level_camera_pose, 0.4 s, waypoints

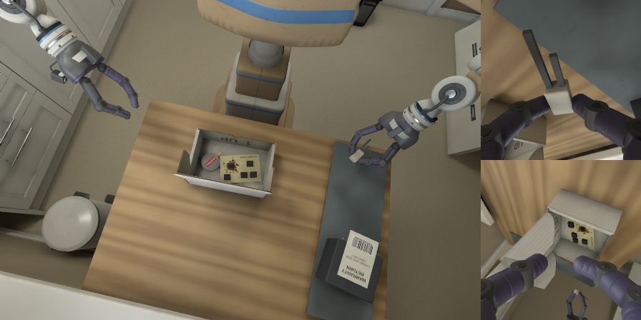R -226 495 264, 56 69 -45, 18 43 88, 22, tips 0 -20 146, 0 19 146. L 341 602 194, -42 86 -27, 54 0 -84, 16, tips 0 17 146, 0 -15 146. Base. Camera 1547, 4 96 28, 100 -5 0
R443624316556569455518543588022t500500500i500500500 L585650299458586473554500416016t500500500i500500500 B500500500

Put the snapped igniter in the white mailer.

R443624316557569455518543588023 L561650303456587477546500411001t500495498i500507498
